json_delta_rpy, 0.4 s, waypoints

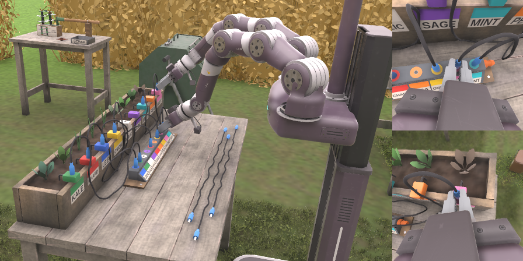R 658 -424 157, 72 22 -66, 29 -96 0, 11. L 557 -127 73, 71 -22 -67, -30 -95 0, 11. Base. Camera 151 1338 716, 16 -91 -39, -98 -20 5

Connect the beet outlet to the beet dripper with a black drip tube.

{"right": {"position": {"x": 0.9, "y": 0.2, "z": -0.2}, "rotation": {"roll": 0.1, "pitch": 0.4, "yaw": -0.1}, "grip": 0.07}, "left": {"position": {"x": -3.3, "y": 2.7, "z": -19.2}, "rotation": {"roll": 1.0, "pitch": 2.3, "yaw": 0.0}, "grip": 0.07}, "base": {"forward": 0.0, "left": -0.1, "turn_left": 0.0}}
